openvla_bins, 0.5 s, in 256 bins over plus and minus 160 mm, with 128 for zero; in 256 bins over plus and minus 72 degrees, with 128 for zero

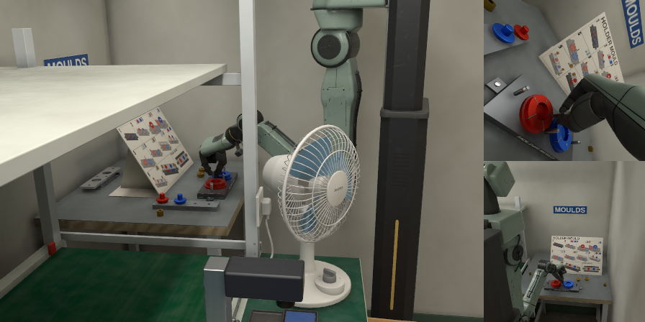R -102 37 1740, -2 76 65, -97 -17 16, 0, tips 19 45 149, 22 67 151, 8 54 76, -13 52 67. Base. Camera 1371, -3 -96 -27

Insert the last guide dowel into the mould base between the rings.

128 135 130 128 128 128 0 127 122 129 127 133 129 128 128 128 128 128 128 128 128 128
